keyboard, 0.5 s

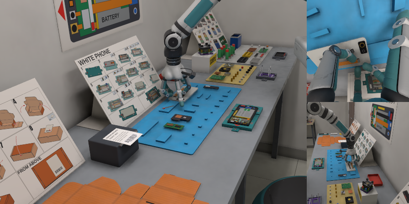R 63 551 1351, 1 100 8, -99 0 14, 23, tips 0 -19 132, 113 -37 129, 12 16 132, -12 16 133, -109 -36 133. Base. Camera 576, -2 39 92, 100 6 0

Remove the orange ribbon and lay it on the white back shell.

> r28 s1
